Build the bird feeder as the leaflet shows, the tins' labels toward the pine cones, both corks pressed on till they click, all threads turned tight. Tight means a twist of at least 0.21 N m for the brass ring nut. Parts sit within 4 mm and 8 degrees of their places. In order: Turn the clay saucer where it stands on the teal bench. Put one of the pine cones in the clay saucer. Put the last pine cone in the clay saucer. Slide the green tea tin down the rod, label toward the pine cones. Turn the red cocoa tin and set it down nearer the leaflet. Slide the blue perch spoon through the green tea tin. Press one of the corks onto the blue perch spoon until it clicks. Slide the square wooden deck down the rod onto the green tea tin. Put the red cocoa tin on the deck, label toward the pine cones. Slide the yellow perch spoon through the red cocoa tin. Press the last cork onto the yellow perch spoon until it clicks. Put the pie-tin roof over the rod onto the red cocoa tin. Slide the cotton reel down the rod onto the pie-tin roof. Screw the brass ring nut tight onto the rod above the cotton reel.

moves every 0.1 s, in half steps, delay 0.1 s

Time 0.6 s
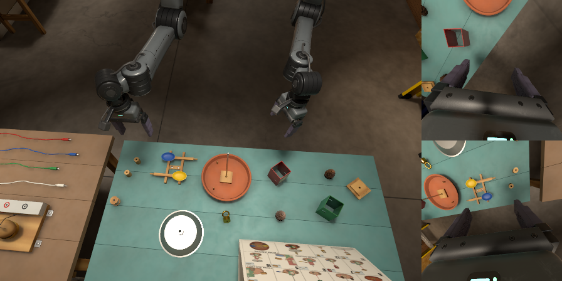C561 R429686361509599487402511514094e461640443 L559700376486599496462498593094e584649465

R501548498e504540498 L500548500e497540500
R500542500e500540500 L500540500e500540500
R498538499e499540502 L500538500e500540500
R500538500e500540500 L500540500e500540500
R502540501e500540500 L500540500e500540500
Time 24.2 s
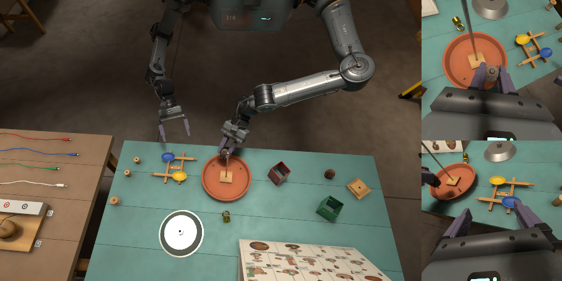C561 R457727379521557421404500474094e434700509 L501725357459572444420501560028e602650392

R500500500 L466528475
L486516482
hold
hold
hold
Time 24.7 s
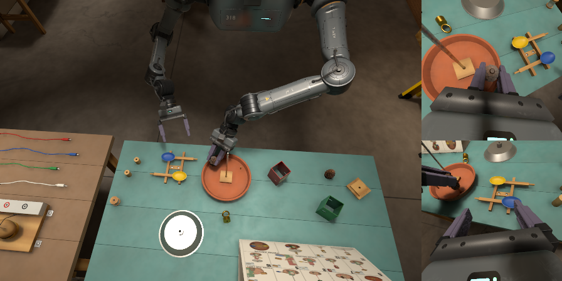C561 R457727379522557421404500474094e434700509 L495731353458572444420501560028e596651392

L497504498
L495512496499502502500
L496522499
L500528500
L502530501
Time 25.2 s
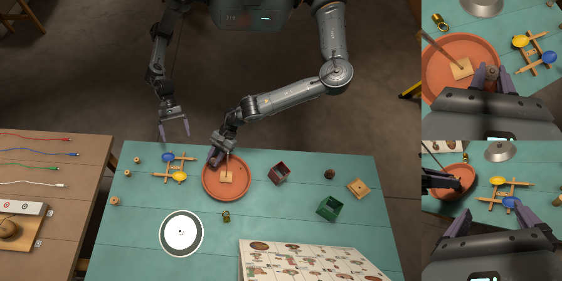C561 R457727379522557421404500474094e434700509 L494735352457571444421500561028e595653392

L500528500
L500516500
hold
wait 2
L500506500501500498520
hold
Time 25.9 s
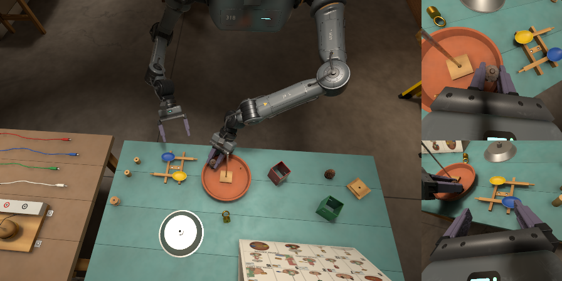C561 R457727379522557421404500474094e434699509 L494738353457571444421500561028e594655393

hold
hold
L499504502
hold
L500492507
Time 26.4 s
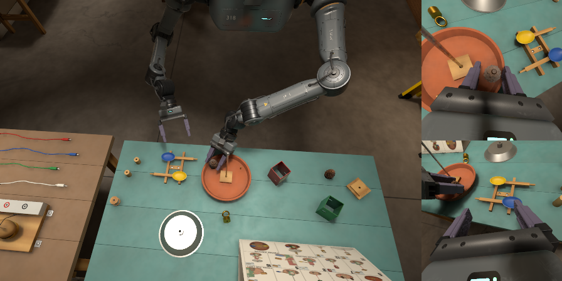C561 R457727378522557421404500474094e434700509 L494738352458571444421500561048e594655393

L505468514
L522450514500496500500
L548446516500492500500
L573458519498486499503
L595474520498482499500
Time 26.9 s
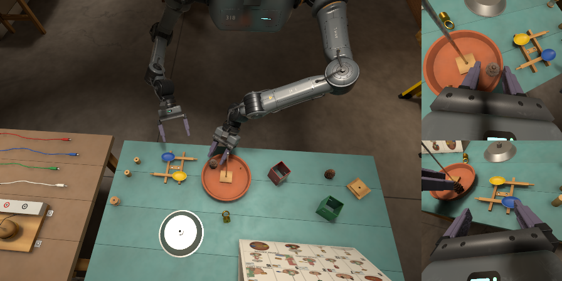C561 R457727378522557421404500474094e433699509 L501728356460571443418500558048e605650392

L606486521500478497505
L610488519498476499500e574492517
L610490516498476499503
L609492514498478499500
L610496509497478500500
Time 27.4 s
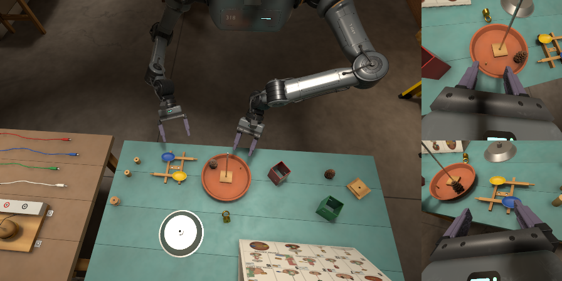C561 R457727379522557421404500474094e434699509 L533723361475571434407502538055e626648397

L612498506497476500500
L613500499497476500500
L612502493496478499500
L611504487496478499500e565472543
L609508484496478499500e559470541
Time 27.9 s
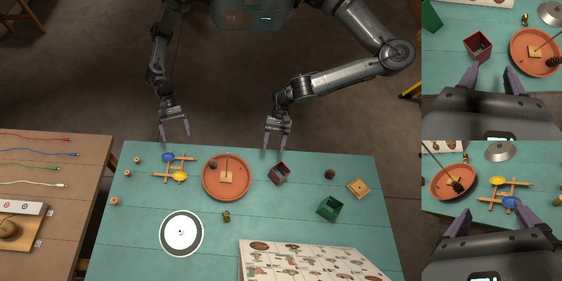C561 R457727379522557421404500474094e434699509 L561723361488569428402503519055e647644409

L608508478494478501500
L609510474493478502500
L609512474493478502500
L606512471493478500500
L604512470493478500500e534504545
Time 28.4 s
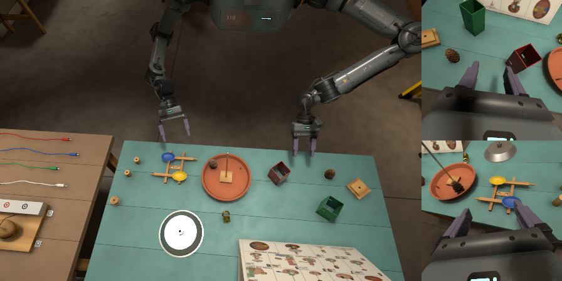C561 R457727379522557421404500474094e434699509 L591726355503565424400502498055e660638421

L603512469492480501500e531508545
L591512475493482502500e523510537
L566508481494486501500e515508526
L541504488496492499500e508508516
hold
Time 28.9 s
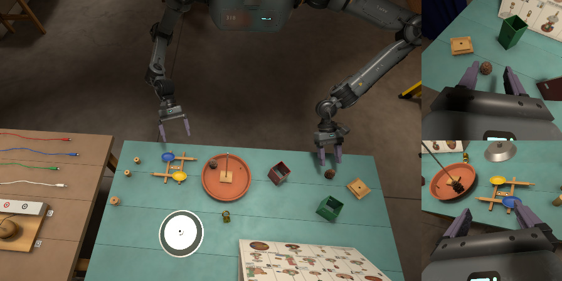C561 R457727379522557421404500474094e434699509 L614729348515560421402501481055e666641430

L503500500
hold
hold
L500516490
L500532483502500501500
L501538478
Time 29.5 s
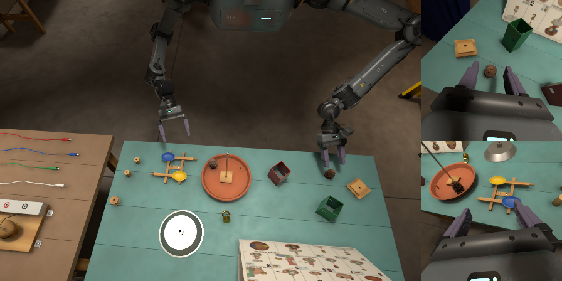C561 R457727379522557421404500474094e434700509 L616731346516560421402501481055e665642428

L503538480
L501536481
L502530484
L502516491
L500504497
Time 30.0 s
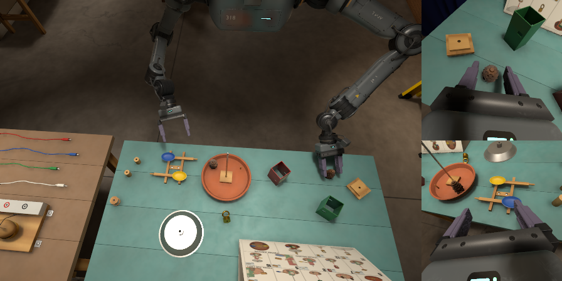C561 R457727379521557421404500474094e434699509 L616740341515560421402500481055e661646424

hold
L500500500500500500469
hold
hold
hold
hold
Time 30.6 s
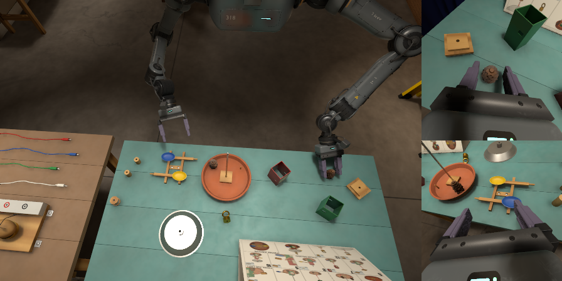C561 R457727379522557421404500474094e434699509 L616741341515560421402500481038e661646424

hold
hold
hold
L500500500500500500495
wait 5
L498476503
L489454512500502500500
L465456534502508501500
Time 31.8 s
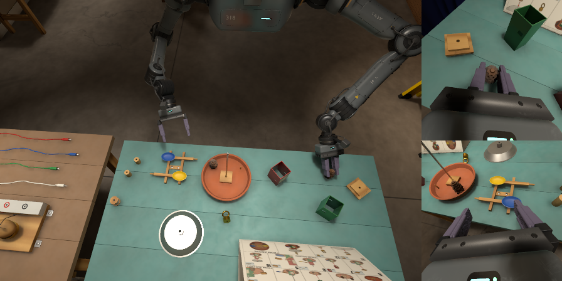C561 R456727379522557421404500474094e434699509 L615737341515560421402500481028e663644426

L437472555502516501500e510486510
L414486559503520500500e494498491
L401492546503520500500e484512481
L395496534502520501500e476526475
L392498525500522500500
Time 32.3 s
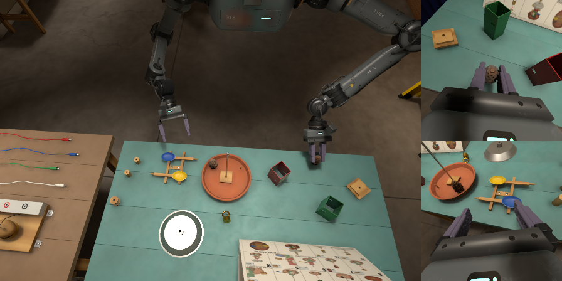C561 R457727379522557421404500474094e434700509 L592731355501562421400500499028e661645424

L389500520500522500500
L389500515500520500500
L390500511500520500500
L391500509500522500500
L390498508500522500500
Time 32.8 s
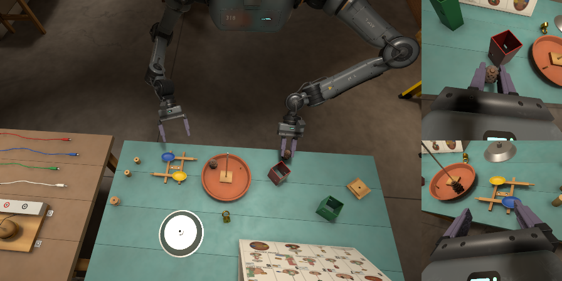C561 R457727379521557421404500474094e433700509 L565731359487562422401500517028e647652411

L389498505499520502500
L390500498499520502500e435522464
L391500489499520502500e433518466
L403498470499522502500
L416500455497520500500
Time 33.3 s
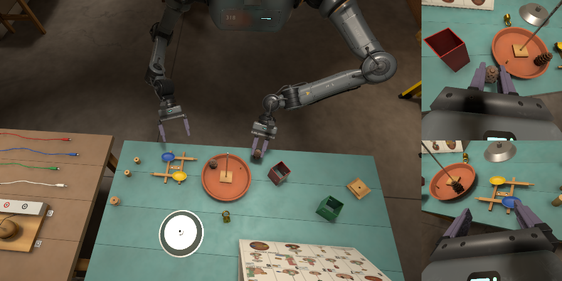C561 R456727379521557421404500474094e434700509 L532731357470560426407500537028e630657402

L440498453498516499500
L464498461500512500500
L487500478
L498500493
hold
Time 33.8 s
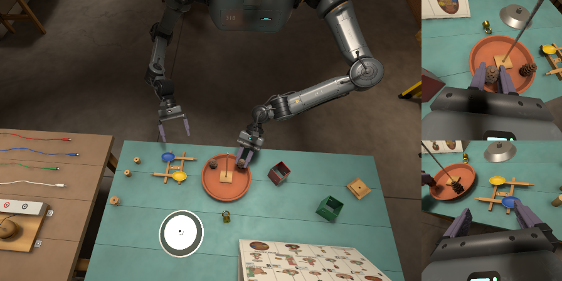C561 R457727378522557421404500474094e433700509 L523731349464560429411500545028e623658399

hold
L501504498497502500500
L501508498
L500518500
L500528500
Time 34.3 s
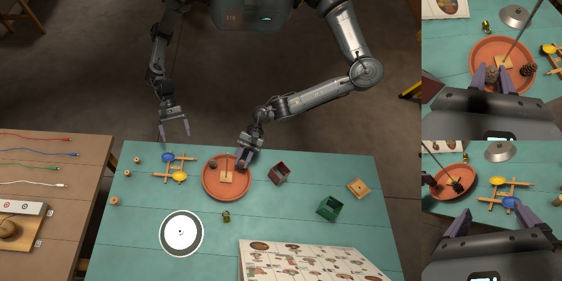C561 R457727379522557421404500474094e433700509 L523732348463559428411501546028e623658399

L500530500
L500526500
L500516500
hold
hold
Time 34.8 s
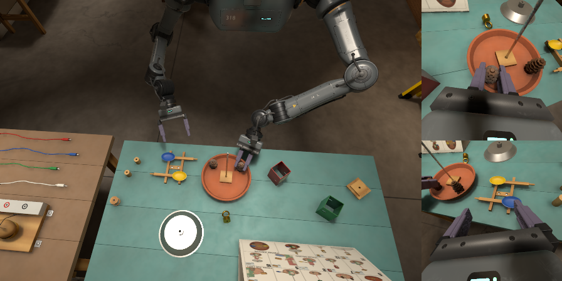C561 R457727379522557421404500474094e433700509 L523738348463559428411501546028e621660399

L502504501500502500520
hold
hold
hold
hold
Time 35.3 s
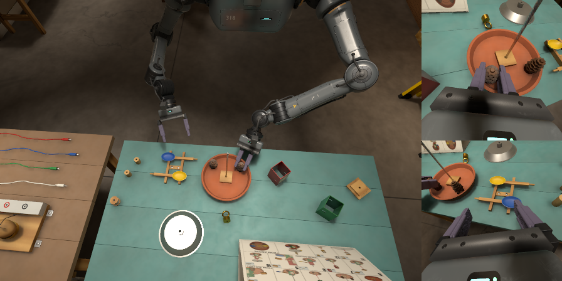C561 R457727379522557421404500474094e433700509 L523738349462559428412501547038e621660399

hold
hold
hold
L503488502
L508468509
L519446511
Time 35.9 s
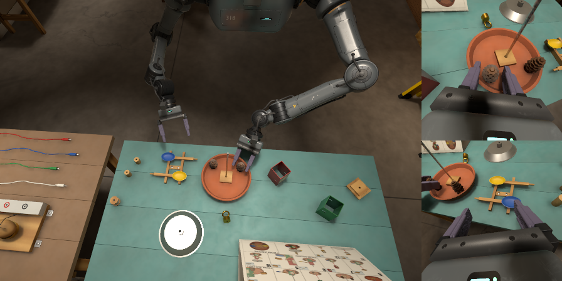C561 R457727379522557421404500474094e433700509 L523736349462559428412501547048e623659399

L535436503
L551434488500502500514
L566440471
L574444463499504502528
L574450463
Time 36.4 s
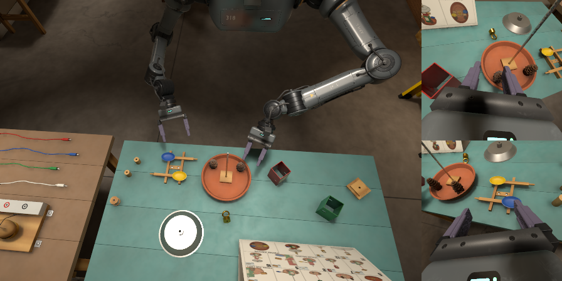C561 R457727379522557421404500474094e433700509 L538718345461558429413501548048e640649404

L574454463500504500534
L578454458499504502500e554458535
L585458456e552462538
L589466456499504502500e549468541
L589480456
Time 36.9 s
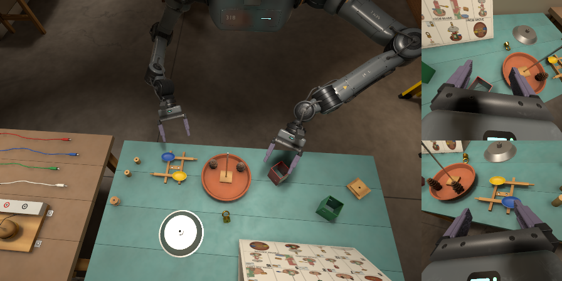C561 R457727379522557421404500474094e434700509 L558707335458557429414500551082e655638415

L592492453497504500500
L590504452
L592516453500504500500
L590526455499504502500
L589534456
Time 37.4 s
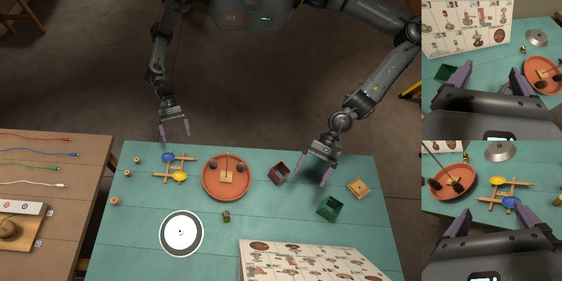C561 R457727379522557421404500474094e433700509 L583707322455556431416500554082e661638422

L585540458497502500500
L581540458497504500500e494510495
L569536464e490508490
L553524472500502500500
L532518484
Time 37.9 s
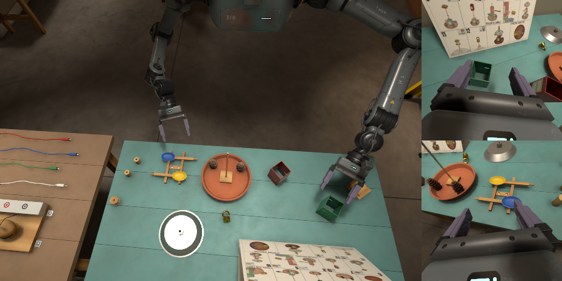C561 R457727378522557421404500474094e434699509 L605717311453555431418500557082e660641421

L514506495
hold
hold
hold
L494516491500502500500
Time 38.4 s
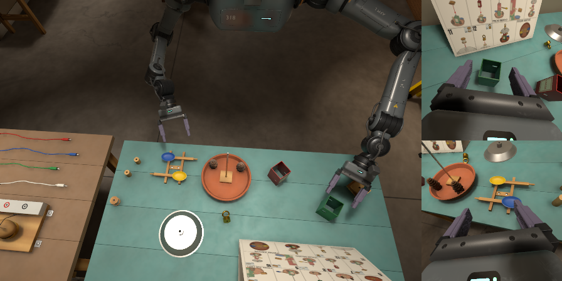C561 R457727379522557421404500474094e434699509 L607719310453555431418500557082e660641421

L487530483
L483538483500502500500
L483538483500504500500
L487536483500504500500
L491528486
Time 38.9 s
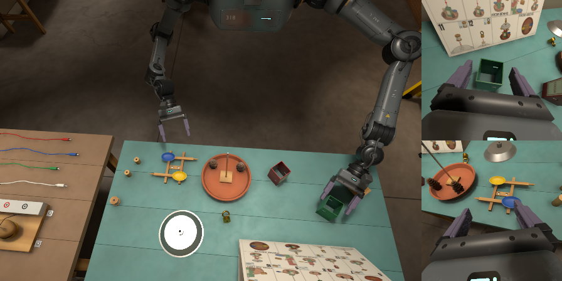C561 R457727379521557421404500474094e434699509 L604728305450555433420500560082e652647415

L496516492
L498506499
hold
L500500500500500500472
hold
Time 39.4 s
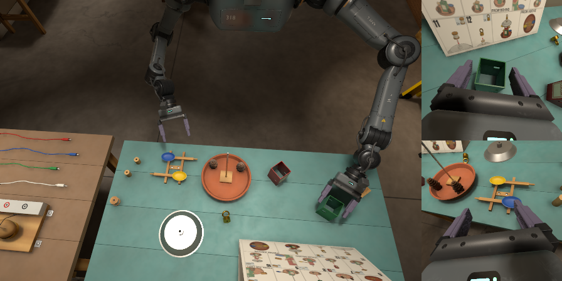C561 R457727379522557421404500474094e434699509 L603730304450555433420500560082e651649413

hold
hold
hold
hold
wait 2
L500476500
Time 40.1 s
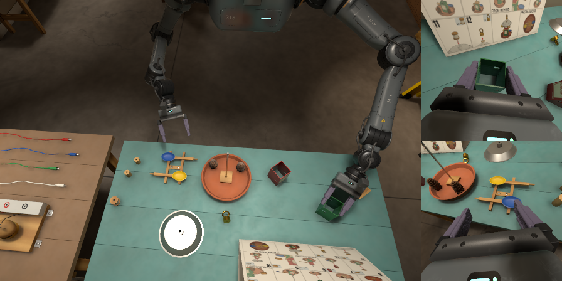C561 R457727379522557421404500474094e434699509 L603730304450555433420500560059e651649413

L500456500503496500500
L505460496506484499500
L504482498508472499500
L501496498510468497500
L501500498510466497500
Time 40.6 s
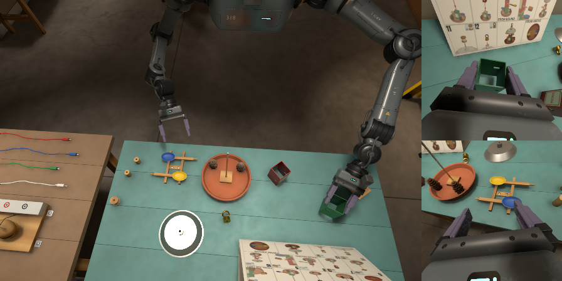C561 R457727379522557421404500474094e434699509 L604723304463559428410498544059e654644415

L504500498510466497500
L504502498508466496500
L504502498507464498500e485496484
L503502500507464498500
L503500500505466496500
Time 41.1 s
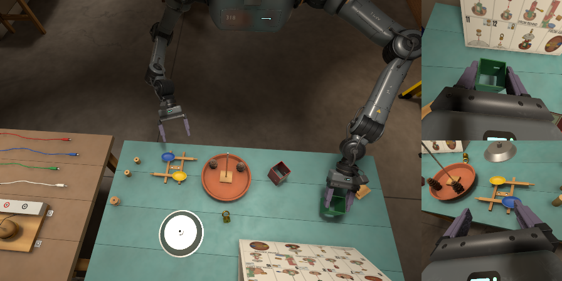C561 R457727379522557421404500474094e434699509 L605724304490566425401498512059e651643412

L506500499504464498500
L504502501502464497500
L504502501502464497500
L503500500500464497500
L504500501498464496500
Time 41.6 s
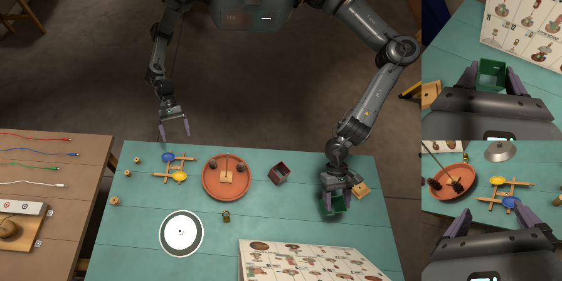C561 R457727379521557421404500474094e434699509 L606724304516567427402501479059e644646406

L503498502498464496500
L504498501498464496500
L504500501495466496500
L503500502494466495500
L505498504494464495500
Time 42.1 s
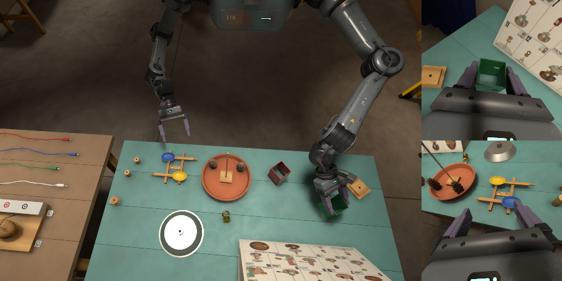C561 R457727379522557421404500474094e434699509 L607723304544563436417502445059e632652401

L503498502494464495500
L503498502492466494500
L502500504490468493500e437520484
L502506504492472494500
L500516503494476495500
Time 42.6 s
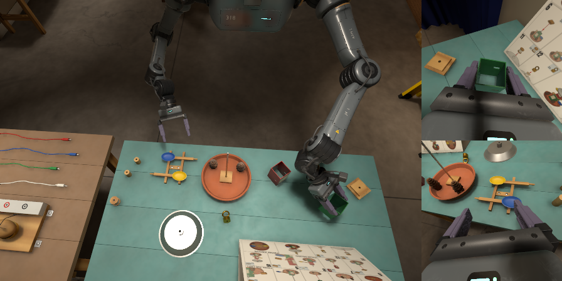C561 R457728379522557421404500474094e434700509 L608724305563556447435501424059e616658397

L500526503497486498500
L500530500
L500520500
hold
L500500500
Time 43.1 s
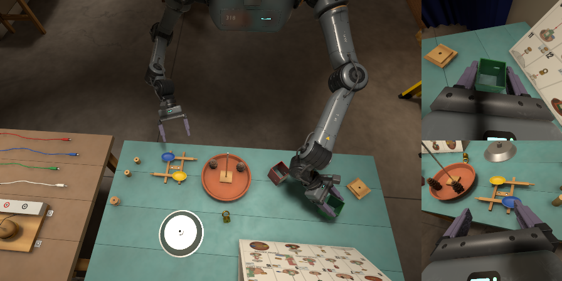C561 R457727379522557421404500474094e433700509 L608729306567555450440501420059e611661397

hold
hold
L500504500
L500508500
L500508500
hold
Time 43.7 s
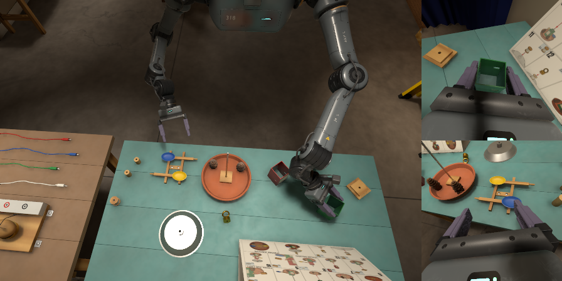C561 R457727379522557421404500474094e433700509 L608730306567555450440501420059e610661397

hold
L500502500500500500517
hold
hold
hold
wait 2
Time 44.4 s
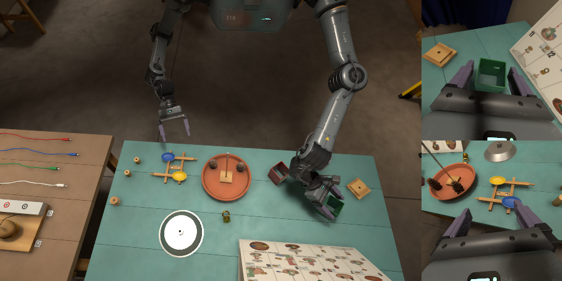C561 R457727379522557421404500474094e433700509 L608730305567555450440501420076e610661397

L495490504
L486470509
L479454515502502501500
L478448516502508501500
L486458512503516502500
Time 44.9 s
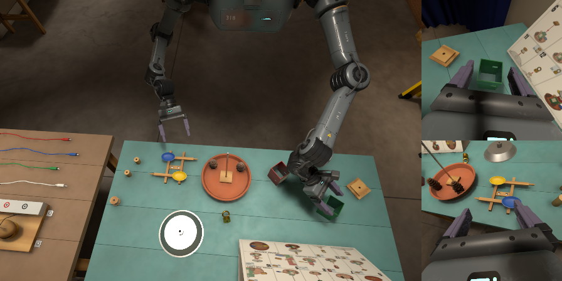C561 R457727379522557421404500474094e433700509 L604722308565555448437501422076e614661397

L498478503506526505500
L504496498509532504500
L506502499511534506500
L503502500508534506500
L504504498508536506500
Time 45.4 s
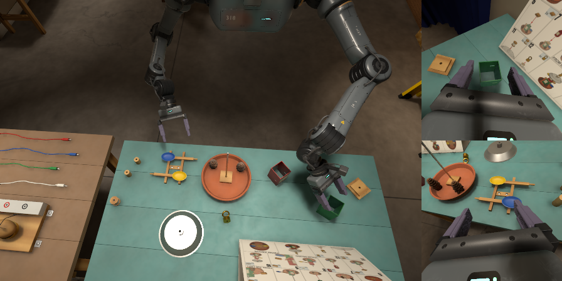C561 R457727379522557421404500474094e433700509 L604719309546562436418502443076e631654401

L506504499506536505503
L506500499505536504500
L503500500505536504500
L503500500504536505500
L503500500502536504500
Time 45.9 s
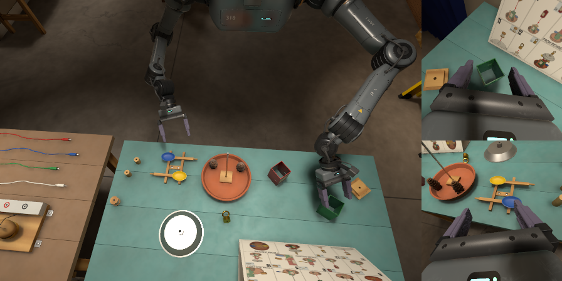C561 R457727379522557421404500474094e433700509 L605720308520567428403501474079e645646408

L504502501500536503500
L504500501498536503500
L503500502498534503500
L503500502498534503503
L504500501496536502500
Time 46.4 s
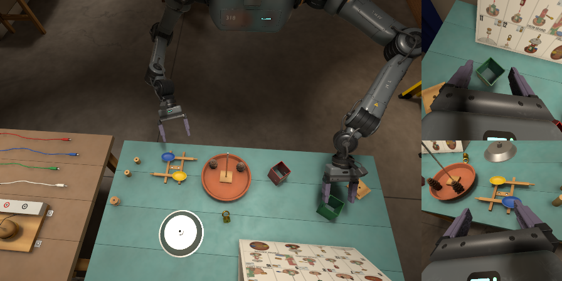C561 R457727379522557421404500474094e433700509 L606720309494566425400499507079e655643415

L504498501493536502500
L503498502493536502500
L503498502492534504500
L503498502492534504500
L505498504490534503500e507496508
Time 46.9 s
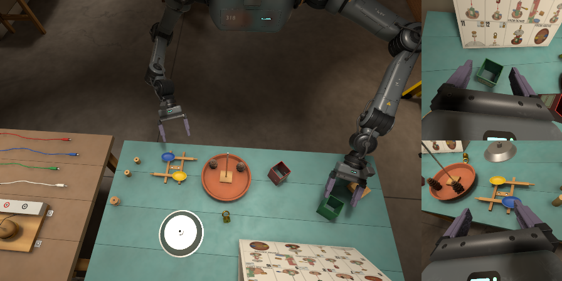C561 R457727379522557421404500474094e433700509 L607719309467561428408498540082e659642420

L505498504489532502500
L503498502490528503500
L502500504493520502500
L500498503496512502500
hold
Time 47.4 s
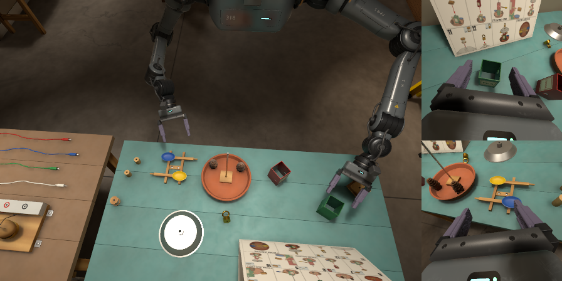C561 R457727379522557421404500474094e434700509 L608719310450555432420500559082e660642421

hold
hold
L493516492
L488532486
L483538483
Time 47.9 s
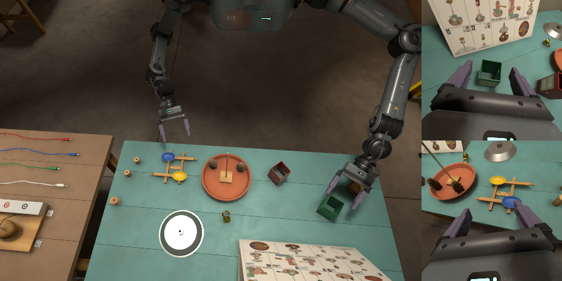C561 R457727379522557421404500474094e434700509 L607722309450555433420500560082e658645419

L486538482
L489536484501500498500
L489528487
L493516492500500500500
hold
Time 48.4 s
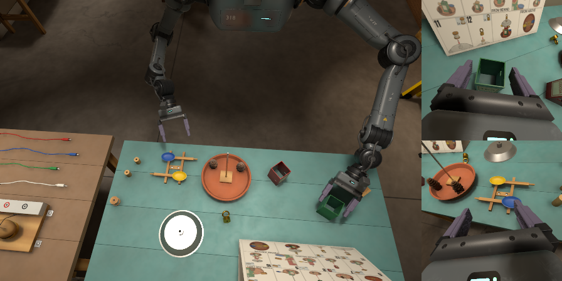C561 R457727379521557421404500474094e434700509 L603730305450555433420500560082e651650414

hold
L500498500500500500472
hold
L500500500
hold
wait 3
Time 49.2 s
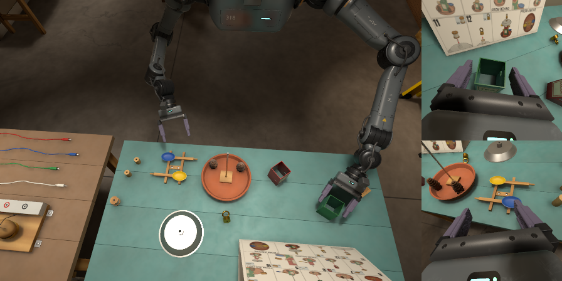C561 R457727379522557421404500474094e434700509 L604730305450555433420500560082e651650414

hold
hold
hold
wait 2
L497476500
L493450502
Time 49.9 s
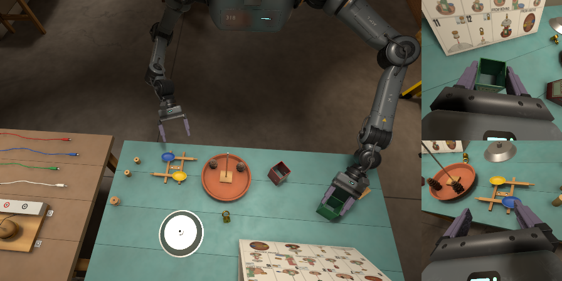C561 R457727379522557421404500474094e434700509 L603730305450555433420500560060e652649415

L475430507500498500500
L457426515
L440424520500496500500
L433426523
L432424522500496500500e506466499
